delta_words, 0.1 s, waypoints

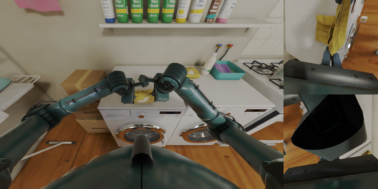R 65 336 344, -14 84 52, 1 -52 85, 4. L -44 374 363, 18 85 50, -1 51 -86, 6. Base. Head 0 45. Camera 1359, 0 71 71, 100 0 0

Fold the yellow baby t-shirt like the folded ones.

R down 10 near 11 tipaway 0 close 3 L right 1 down 9 near 9 tipaway 1 open 1 B500500500 E503500
